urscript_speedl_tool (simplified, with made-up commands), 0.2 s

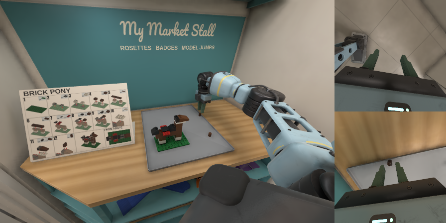R 223 374 642, 2 100 0, 26 -1 -97, 29. L -92 1026 -413, 23 95 -22, -71 0 -70, 60. Base. Head -45 31. Camera 1286, 0 52 86, 100 0 0

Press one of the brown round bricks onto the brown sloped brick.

right: speedl(in_tool([0.000, 0.000, 0.000, 0.00, 0.00, 0.00]), a=5)
right: rq_move(187)
left: speedl(in_tool([0.000, 0.000, 0.000, 0.00, 0.00, 0.00]), a=5)
left: rq_move(115)
set_base([0.000, 0.000, 0.00])
set_head([0.00, 0.00])
